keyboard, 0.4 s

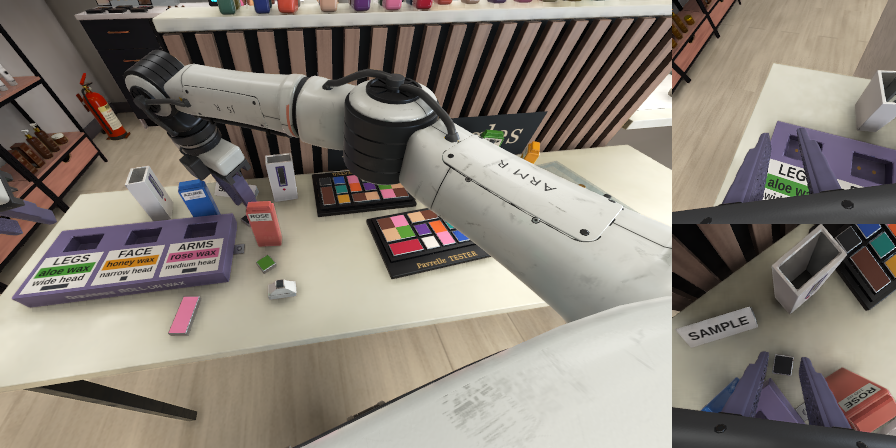R -194 377 398, 12 98 17, 80 0 -59, 41. L -514 312 284, -33 79 52, 85 0 53, 35. Base. Camera 429, 0 74 67, 100 0 0

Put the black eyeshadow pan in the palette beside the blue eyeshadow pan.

R> d1 f24 w1
